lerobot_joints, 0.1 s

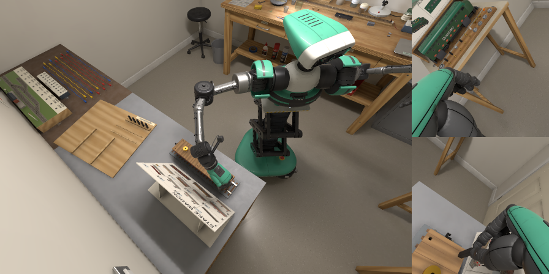R joints 113 75 -101 78 120 -69 -50, 541 -422 982, 0 0 -100, 66 75 0, 0, tips 15 42 125, 16 53 126, 6 44 74, -10 40 66, -21 39 59. L joints 136 138 -86 131 78 -94 12, 240 539 1029, 0 0 -100, -90 -43 1, 96, tips 15 12 123, 21 -106 124, 4 -106 125, -13 -107 122, -28 -104 102. Torso joints 217. Base. Camera 851 -459 1826, -55 -4 -84, 1 100 -5
{"right_j1.pos": 113.4, "right_j2.pos": 75.3, "right_j3.pos": -100.6, "right_j4.pos": 78.3, "right_j5.pos": 120.5, "right_j6.pos": -68.8, "right_j7.pos": -50.3, "right_grip.pos": 0, "right_thumb_x.pos": 14.9, "right_thumb_y.pos": 41.6, "right_thumb_z.pos": 124.9, "right_index_x.pos": 16.4, "right_index_y.pos": 53.2, "right_index_z.pos": 125.7, "right_middle_x.pos": 6.3, "right_middle_y.pos": 43.7, "right_middle_z.pos": 74.0, "right_ring_x.pos": -9.8, "right_ring_y.pos": 40.1, "right_ring_z.pos": 65.7, "right_little_x.pos": -21.1, "right_little_y.pos": 38.9, "right_little_z.pos": 59.5, "left_j1.pos": 135.7, "left_j2.pos": 138.2, "left_j3.pos": -85.5, "left_j4.pos": 130.9, "left_j5.pos": 77.8, "left_j6.pos": -94.0, "left_j7.pos": 12.4, "left_grip.pos": 100, "left_thumb_x.pos": 15.1, "left_thumb_y.pos": 12.0, "left_thumb_z.pos": 123.1, "left_index_x.pos": 21.1, "left_index_y.pos": -105.7, "left_index_z.pos": 124.2, "left_middle_x.pos": 4.0, "left_middle_y.pos": -106.2, "left_middle_z.pos": 125.3, "left_ring_x.pos": -12.5, "left_ring_y.pos": -106.9, "left_ring_z.pos": 121.5, "left_little_x.pos": -28.1, "left_little_y.pos": -104.4, "left_little_z.pos": 102.2, "t1.pos": 217.0, "forward.pos": 0.0, "left.pos": 0.0, "turn_left.pos": 0.0}

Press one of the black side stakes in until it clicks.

{"right_j1.pos": 112.5, "right_j2.pos": 75.3, "right_j3.pos": -100.8, "right_j4.pos": 78.3, "right_j5.pos": 120.6, "right_j6.pos": -68.0, "right_j7.pos": -50.8, "right_grip.pos": 0, "right_thumb_x.pos": 15.9, "right_thumb_y.pos": 49.2, "right_thumb_z.pos": 122.4, "right_index_x.pos": 17.3, "right_index_y.pos": 47.7, "right_index_z.pos": 123.3, "right_middle_x.pos": 6.3, "right_middle_y.pos": 43.7, "right_middle_z.pos": 71.6, "right_ring_x.pos": -9.8, "right_ring_y.pos": 40.1, "right_ring_z.pos": 63.3, "right_little_x.pos": -20.6, "right_little_y.pos": 39.3, "right_little_z.pos": 57.1, "left_j1.pos": 135.7, "left_j2.pos": 138.2, "left_j3.pos": -85.6, "left_j4.pos": 130.9, "left_j5.pos": 77.8, "left_j6.pos": -94.0, "left_j7.pos": 12.5, "left_grip.pos": 100, "left_thumb_x.pos": 15.1, "left_thumb_y.pos": 12.0, "left_thumb_z.pos": 123.1, "left_index_x.pos": 21.1, "left_index_y.pos": -105.7, "left_index_z.pos": 124.2, "left_middle_x.pos": 4.0, "left_middle_y.pos": -106.2, "left_middle_z.pos": 125.3, "left_ring_x.pos": -12.5, "left_ring_y.pos": -106.9, "left_ring_z.pos": 121.5, "left_little_x.pos": -28.1, "left_little_y.pos": -104.4, "left_little_z.pos": 102.2, "t1.pos": 216.9, "forward.pos": 0.0, "left.pos": 0.0, "turn_left.pos": 0.0}
